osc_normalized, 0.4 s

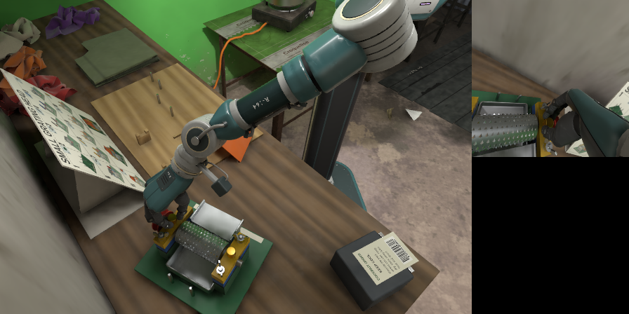R 473 -561 926, 0 -1 -100, 41 -91 1, 12, tips 15 31 124, 24 55 125, 6 60 125, -11 43 56, -22 41 51. Base. Camera 837 -440 1556, -64 4 -77, 8 100 -2

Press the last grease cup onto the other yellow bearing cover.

[0.003, 0.005, -0.025, 0.000, 0.000, 0.000, 1.00, 0.012, 0.074, -0.028, -0.006, -0.029, -0.012, 0.001, -0.030, -0.018, 0.000, 0.000, 0.000, 0.000, 0.000, 0.000, 0.000, 0.000, 0.000]
